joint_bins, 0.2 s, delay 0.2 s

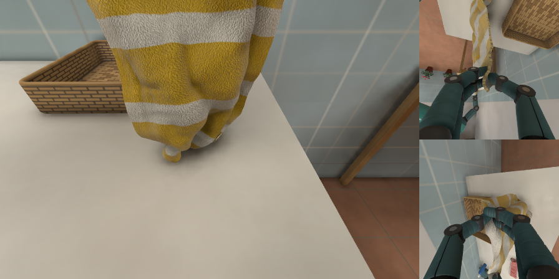R joints 110 57 -61 117 85 -98 -95, 447 -91 386, 54 -1 -84, -84 0 -54, 0, tips 0 -5 142, 12 -2 141, -12 9 145. L joints 85 72 -43 109 -66 73 76, 445 112 385, 20 -61 -76, 96 28 3, 0, tips 0 7 142, 12 -7 145, -12 -8 145. Torso joints 483. Base. Head 0 42. Camera 192 0 246, 74 0 -67, 0 -100 0

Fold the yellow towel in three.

135 129 131 124 122 126 122 0 128 128 128 128 128 128 128 128 128 138 127 131 121 127 133 128 0 128 128 128 128 128 128 128 128 128 128 128 128 128 128 128
